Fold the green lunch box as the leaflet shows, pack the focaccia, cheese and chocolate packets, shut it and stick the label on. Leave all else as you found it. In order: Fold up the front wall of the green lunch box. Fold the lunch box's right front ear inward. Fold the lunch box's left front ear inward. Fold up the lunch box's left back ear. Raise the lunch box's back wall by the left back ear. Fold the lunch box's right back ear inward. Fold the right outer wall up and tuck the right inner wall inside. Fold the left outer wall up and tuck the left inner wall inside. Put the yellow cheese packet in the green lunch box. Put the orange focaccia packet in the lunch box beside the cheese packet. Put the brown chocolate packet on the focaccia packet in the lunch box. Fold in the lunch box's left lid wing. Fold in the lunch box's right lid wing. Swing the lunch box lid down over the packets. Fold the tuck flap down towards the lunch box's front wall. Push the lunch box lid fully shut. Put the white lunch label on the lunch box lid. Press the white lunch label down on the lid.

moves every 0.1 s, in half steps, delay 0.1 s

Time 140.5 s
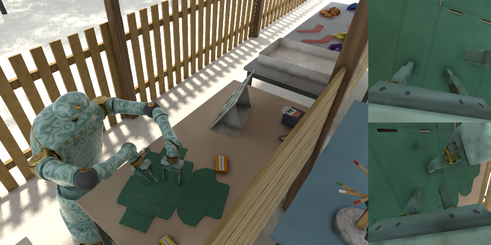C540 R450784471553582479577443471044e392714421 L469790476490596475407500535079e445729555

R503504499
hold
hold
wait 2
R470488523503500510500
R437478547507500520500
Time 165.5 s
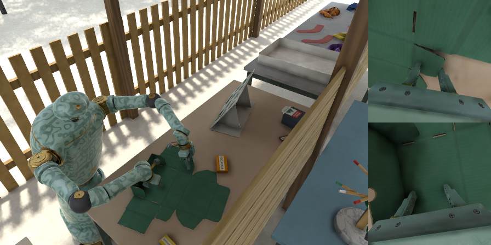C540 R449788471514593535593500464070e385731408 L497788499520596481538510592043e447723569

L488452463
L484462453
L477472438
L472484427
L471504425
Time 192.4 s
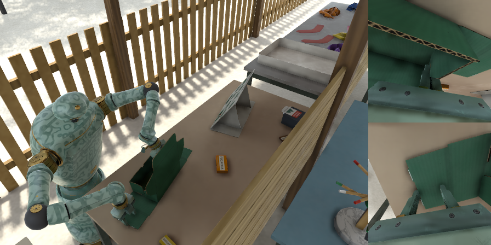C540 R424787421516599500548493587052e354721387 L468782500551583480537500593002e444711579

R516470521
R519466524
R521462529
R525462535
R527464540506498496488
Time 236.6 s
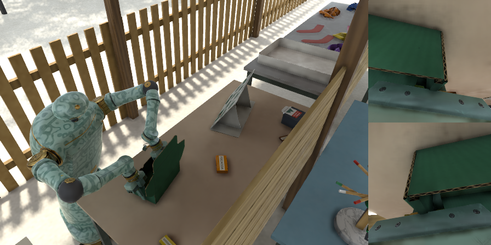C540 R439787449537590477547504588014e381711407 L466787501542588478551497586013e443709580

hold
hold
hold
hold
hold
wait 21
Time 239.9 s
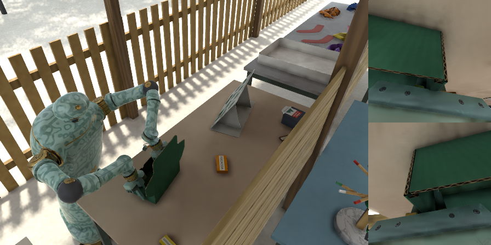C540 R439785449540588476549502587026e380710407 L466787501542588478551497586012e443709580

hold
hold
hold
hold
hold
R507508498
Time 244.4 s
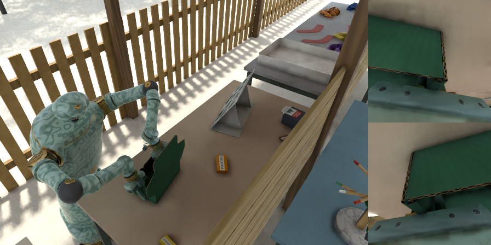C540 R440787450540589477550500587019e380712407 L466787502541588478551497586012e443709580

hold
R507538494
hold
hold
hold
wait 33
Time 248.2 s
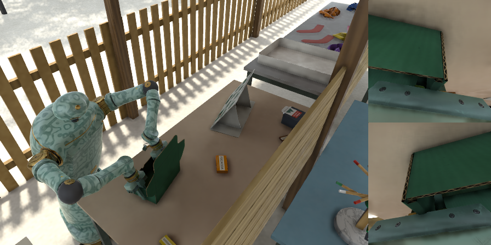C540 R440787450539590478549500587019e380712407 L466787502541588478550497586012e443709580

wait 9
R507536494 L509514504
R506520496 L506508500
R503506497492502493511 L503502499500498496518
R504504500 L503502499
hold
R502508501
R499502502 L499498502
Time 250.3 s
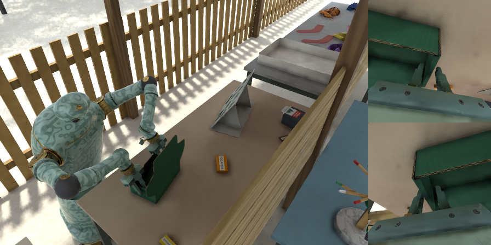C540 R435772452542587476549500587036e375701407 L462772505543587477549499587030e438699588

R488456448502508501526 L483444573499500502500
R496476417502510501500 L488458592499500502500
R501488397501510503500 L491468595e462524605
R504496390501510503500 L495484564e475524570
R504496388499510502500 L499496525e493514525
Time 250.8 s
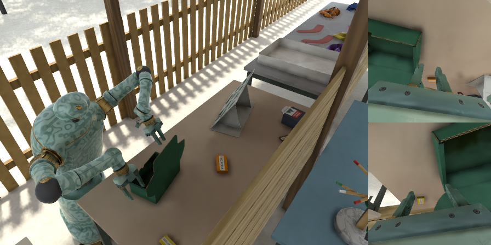C540 R433763437540588475555499584077e364700399 L458759522542587476550500587030e430698607

R504496388499512502500
R506498389501512503500
R513500400501512503500
R524504411499510502500
R542512428499510502500
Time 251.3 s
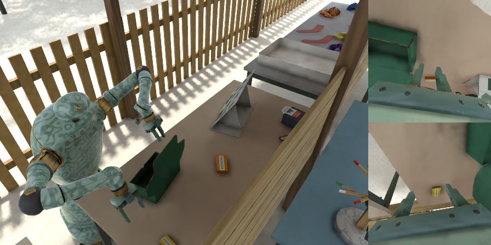C540 R435762409535589473562499578077e352704391 L458759525542588476550500587030e429700611

R559520446501512503500
R577528467501512503500
R591534481500510500500
R600536491500510500500
R596536494500510500500
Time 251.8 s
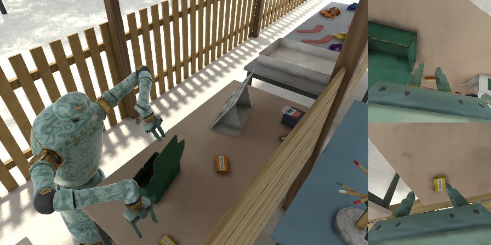C540 R452768396530591471570500572077e365709395 L458759525542588476549500587030e429700610

R562524500
R525510503
hold
hold
R501500503
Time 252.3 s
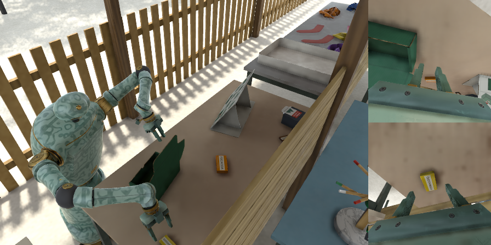C540 R465773394529591469573500568077e378714403 L458759525542588476550500587030e429700610

hold
hold
hold
R497498501 L499498502
R496494500 L497496503
R494492500
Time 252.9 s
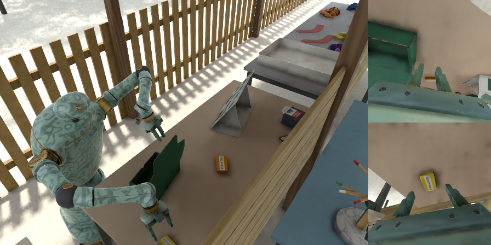C540 R465773395529591469573500569077e378714403 L458759526542588476549500587030e429700611

L497496503
hold
hold
hold
R508526490500500500497
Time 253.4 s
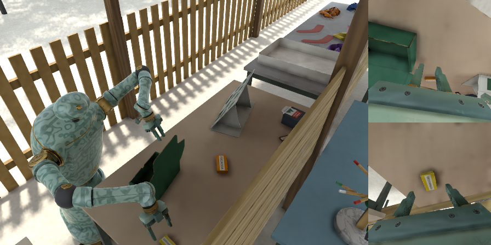C540 R464772395529591469573500568077e377713403 L458758526542588476549500587030e429700611

R514550480500500500496
R516560476502500501497
R514552480
R515546484498500499497
R514542486498500499500
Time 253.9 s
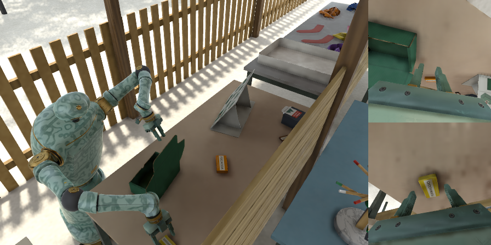C540 R468784390529591470573500568068e381720404 L458758526542588476549500587030e429700611

R508528490500500500497
L498500499
R498502499500500500497
hold
R499500502500500500497
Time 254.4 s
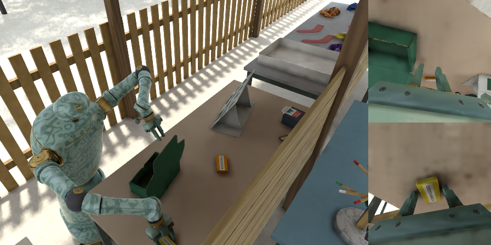C540 R470788388529591470573500569062e383725406 L458758526542588476549500587030e429700611

hold
R497500501500500500497
hold
R498500499500500500497
hold
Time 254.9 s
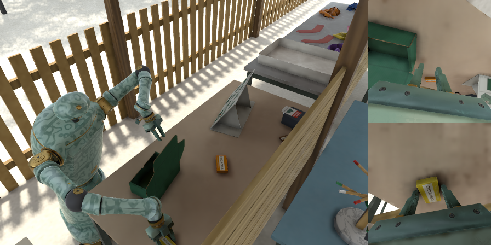C540 R470788388529591470573500569054e383725406 L458758526542588476549500587030e429700611

R500500500500500500497
hold
R498500499500500500497
hold
R498500499500502500497
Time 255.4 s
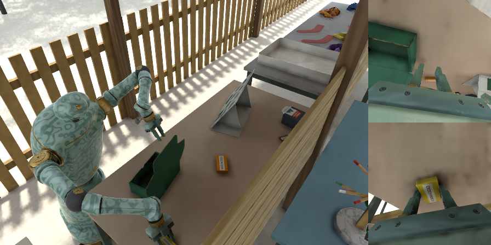C540 R470788388529591470573500569047e383725406 L458758526542588476549500587030e429700611

hold
R499500502500500500497
hold
hold
hold
R497460503
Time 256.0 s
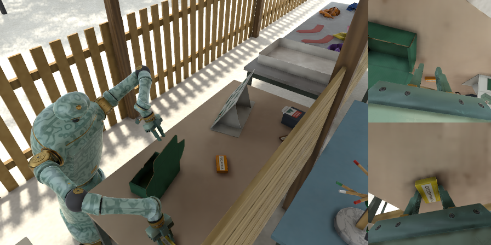C540 R470788388529591469573500568043e383725406 L458758526542588476549500587030e429700611

R493418508
R490392509
R482402512
R468420518500498500500
R449440526500496500500
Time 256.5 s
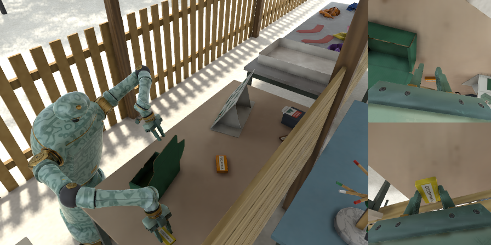C540 R467770390529591470573500568043e379714405 L458758526542588476549500587030e429700611

R428462537500494500500
R410480545500492500500
R400490547500492500500
R398494549500492500500
R401496552501492503500
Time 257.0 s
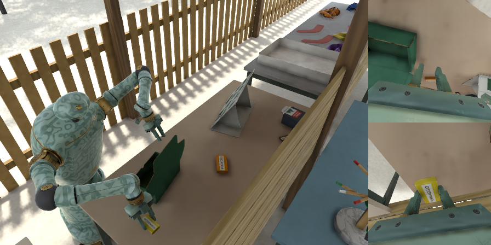C540 R448761400531590471569500572043e362705395 L458758526542588476550500587030e429700611

R408496557501492503500
R424496563502492501500
R446498574502492501500
R473500586501490503500
R497500597499490502500
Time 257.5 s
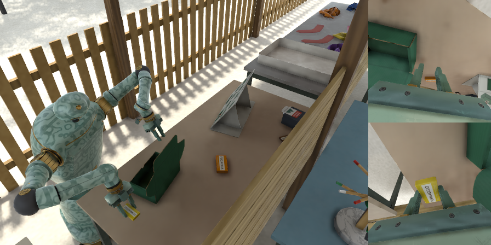C540 R427761415533590473564499577043e349702390 L458758526542588476549500587030e429700611

R516502605500492500500
R525502608502492501500
R528502611502490501500
R530500612502490501500
R530502612503490499500
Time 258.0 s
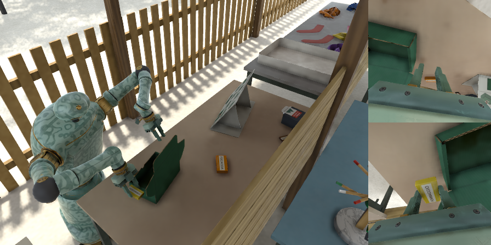C540 R431761442534591476557500582043e366698401 L458758526542588476549500587030e429700611

R530502612501492498500
R530502612501492498500
R528500605500492500500
R519500567502494501500
hold
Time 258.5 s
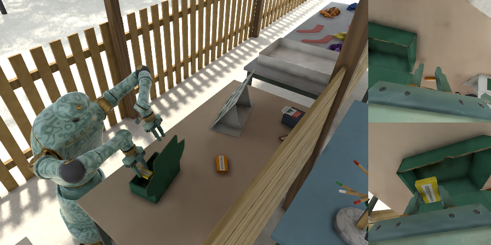C540 R439762470536591478551501586043e384696421 L458758526542588476549500587030e429700611

hold
R499498497501498498500
hold
hold
R509530493
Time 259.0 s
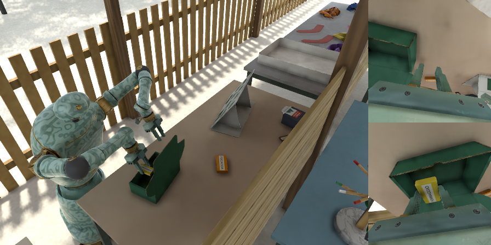C540 R440762473537591479550500587043e385696423 L458758526542588476549500587030e429700611

R518562486
R524580483
R524578483
R521570484
R518562488
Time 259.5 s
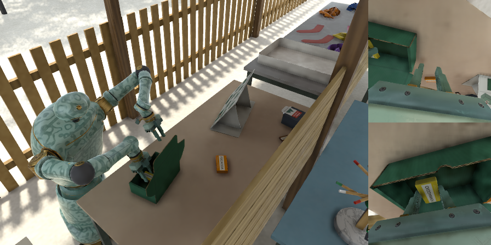C540 R444777470536591479550500587043e389705422 L458759526542588476549500587030e429700611

R514546491
R509532493
R506514496
hold
hold
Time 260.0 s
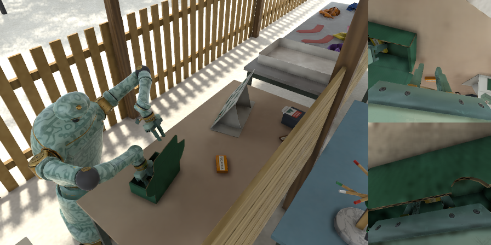C540 R448788468537591479550500587043e392712422 L458758526542588476549500587030e429700611

hold
R497498501500500500509 L481498516506496513500
L464498533511492526500
L454496542514490531500e496508511
R497492501 L451498543516490532500
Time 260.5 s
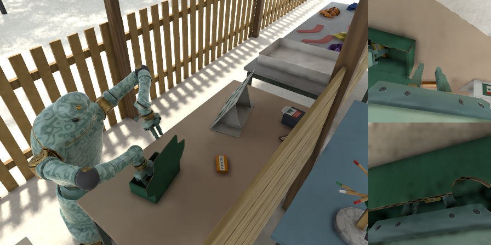C540 R448788468537591479550500587052e392712422 L453758530532593482546501589030e428699612

R492460503 L452498542516490532500
R484422509 L452494542516490532500
R479400511 L450494541515490534500
R476404506 L453496540516490532500
R467422485502500505500 L471498525512494520500
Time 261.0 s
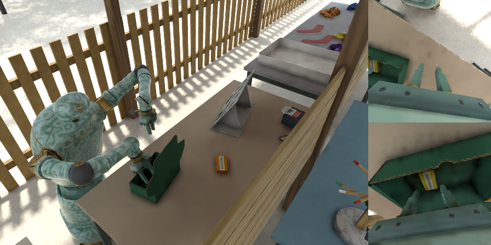C540 R445772469537591479549500587052e388704422 L441757541506600497538501593030e426700615

R457442462506500511500 L488498508505498508500
R445464436510502519500
R437480420511500521500
R431486411512500524500
R431486411512500524500
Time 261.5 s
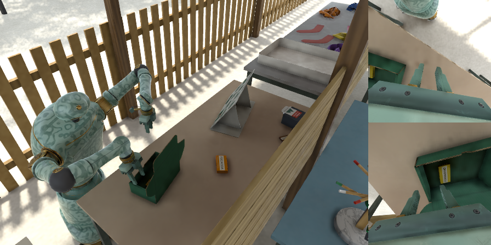C540 R432761456525596486549500587052e375697409 L438757543499600500536500593030e426700615

R431486411512502524500
R431488411512500524500
R430488409512500524500
R436488415512500524500
R458492447
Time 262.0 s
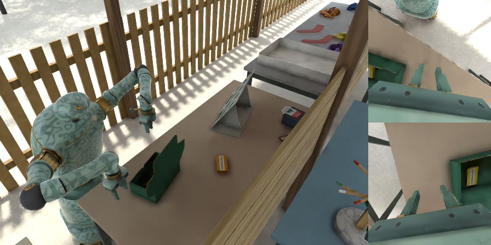C540 R414757433505600498549499587052e354700393 L438757543499600500536500593030e426700615

R483496478502502507500
hold
hold
R500500500500500500500
hold
hold
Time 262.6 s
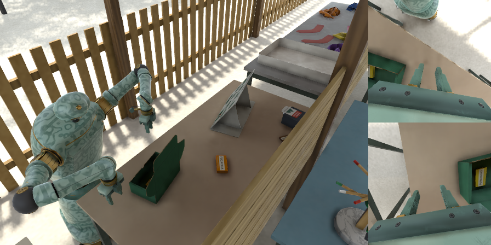C540 R411756428500600500550500587052e349701391 L438757543499600500536500593030e426700615

B502504495
B506510487
B510518477
B514524469
B517530461
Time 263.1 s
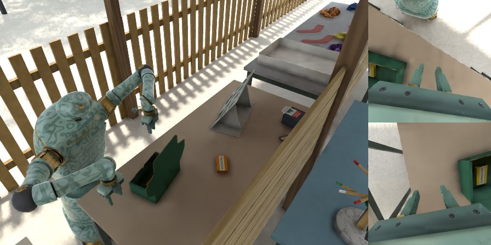C540 R410756428500600500554500584052e347701392 L443757541500600500540500592030e432700613

B520534455
B522537452
B523538451
B522537451
B521535453
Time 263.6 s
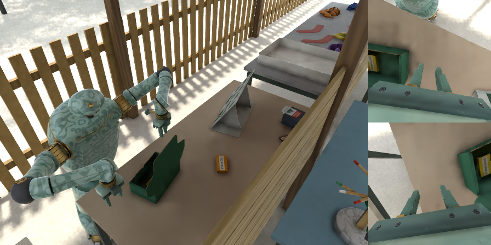C540 R410756426500600500567500574052e342701401 L461757532499600500555500584030e461700606

B519532458
B516527465
B512521472
L497498501 B508514481
B504507491
